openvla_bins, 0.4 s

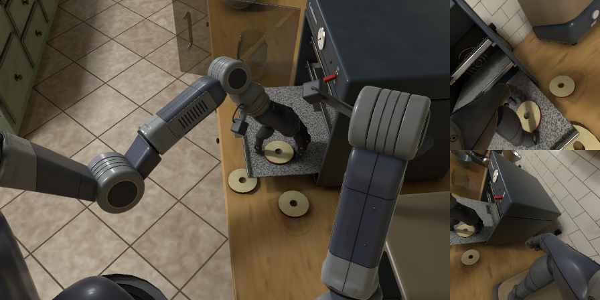R 233 25 651, 1 62 78, 65 -60 47, 96, tips 15 -12 123, 21 106 124, 4 106 125, -13 107 122, -28 104 102. L 125 2 956, 2 63 78, -100 -6 8, 75, tips 15 -1 124, 21 -91 125, 4 -91 126, -12 -91 122, -28 -91 108. Camera 807, -1 -62 -78

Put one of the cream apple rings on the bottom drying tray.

128 128 128 128 128 128 255 128 128 128 128 128 128 128 128 128 128 128 128 128 128 128 123 128 114 128 134 136 220 128 130 128 128 125 128 128 124 128 128 125 128 128 124 127
